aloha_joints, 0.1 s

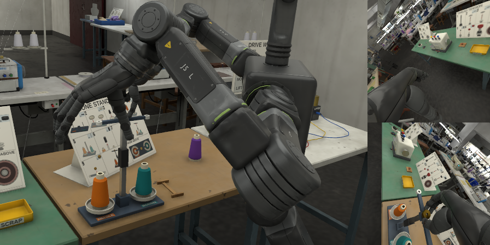R joints 121 27 -109 120 -107 73 -84, 421 -47 337, 1 0 -100, 100 2 1, 18, tips 15 30 124, 24 64 125, 6 62 125, -10 41 65, -21 39 59. L joints 115 91 -74 121 84 -99 43, 332 433 452, 0 -1 -100, -96 -29 1, 96, tips 15 12 123, 21 -106 124, 4 -106 125, -13 -107 122, -28 -104 102. Torso joints 379. Base. Camera 93 1070 711, 12 -94 -32, -99 -15 7
[2.001, 1.582, -1.287, 2.110, 1.468, -1.735, 0.757, 1.00, 0.015, 0.012, 0.123, 0.021, -0.106, 0.124, 0.004, -0.106, 0.125, -0.013, -0.107, 0.122, -0.028, -0.104, 0.102, 2.111, 0.475, -1.902, 2.095, -1.863, 1.282, -1.473, 0.18, 0.015, 0.030, 0.124, 0.024, 0.064, 0.125, 0.006, 0.062, 0.125, -0.010, 0.041, 0.065, -0.021, 0.039, 0.059, 0.379, 0.000, 0.000, 0.000]

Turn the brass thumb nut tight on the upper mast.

[2.001, 1.582, -1.287, 2.110, 1.468, -1.735, 0.756, 1.00, 0.015, 0.012, 0.123, 0.021, -0.106, 0.124, 0.004, -0.106, 0.125, -0.013, -0.107, 0.122, -0.028, -0.104, 0.102, 2.112, 0.454, -1.903, 2.087, -1.855, 1.313, -1.421, 0.01, 0.017, 0.048, 0.119, 0.023, 0.056, 0.123, 0.006, 0.056, 0.122, -0.010, 0.041, 0.063, -0.021, 0.039, 0.056, 0.379, 0.000, 0.000, 0.000]
